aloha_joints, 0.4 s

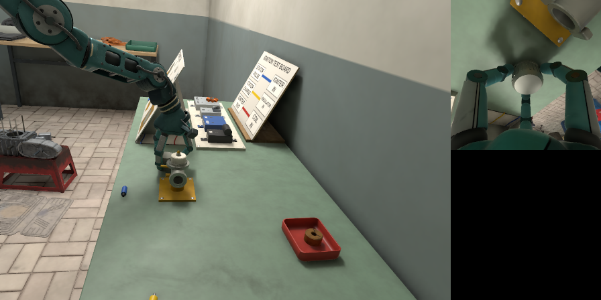R joints -28 35 35 -23 -41 -139, 527 218 823, -11 0 -99, -99 -2 11, 52, tips 0 -33 153, 32 19 152, -29 16 153. Torso joints 812. Base. Camera 465 -606 1234, 25 88 -41, 97 -23 10
[-0.493, 0.605, 0.607, -0.394, -0.713, -2.427, 0.35, 0.000, -0.033, 0.153, 0.032, 0.019, 0.152, -0.029, 0.016, 0.153, 0.812, 0.000, 0.000, 0.000]

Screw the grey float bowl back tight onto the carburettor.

[-0.494, 0.563, 0.742, -0.360, -0.799, -2.474, 0.22, 0.000, -0.003, 0.138, -0.005, -0.003, 0.132, 0.008, -0.004, 0.130, 0.812, 0.000, 0.000, 0.000]
